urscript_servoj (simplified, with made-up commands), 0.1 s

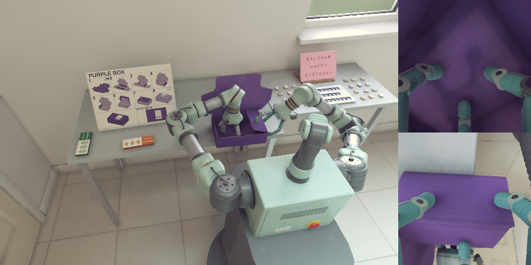R joints 67 42 -49 116 -115 99 69, 457 -90 872, 8 62 -78, -87 42 25, 86, tips 0 -50 147, 44 25 147, -46 26 146. L joints 90 23 -82 100 -129 119 112, 485 63 818, 1 -2 -100, 24 97 -2, 58, tips 0 36 147, 33 -19 147, -32 -18 146. Torso joints 186. Base. Camera -358 354 1724, 69 -10 -72, -16 -99 -2
right: servoj([1.1780, 0.7391, -0.8499, 2.0256, -2.0045, 1.7250, 1.2047])
right: rq_move(100)
right: set_thumb([0.000, -0.050, 0.147])
right: set_index([0.044, 0.025, 0.147])
right: set_middle([-0.046, 0.026, 0.146])
left: servoj([1.5726, 0.3998, -1.4300, 1.7374, -2.2542, 2.0745, 1.9595])
left: rq_move(151)
left: set_thumb([0.000, 0.036, 0.147])
left: set_index([0.033, -0.019, 0.147])
left: set_middle([-0.032, -0.018, 0.146])
set_torso([0.186])
set_base([0.000, 0.000, 0.0000])

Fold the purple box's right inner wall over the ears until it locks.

right: servoj([1.3406, 0.6805, -1.0192, 2.0670, -2.1679, 1.8599, 1.2709])
right: set_index([0.043, 0.025, 0.147])
right: set_middle([-0.046, 0.026, 0.147])
left: servoj([1.5518, 0.4066, -1.4312, 1.7492, -2.2689, 2.0558, 1.9723])
left: rq_move(148)
left: set_thumb([0.000, 0.039, 0.149])
left: set_index([0.030, -0.021, 0.148])
left: set_middle([-0.031, -0.018, 0.146])
set_base([0.000, 0.000, -0.0003])
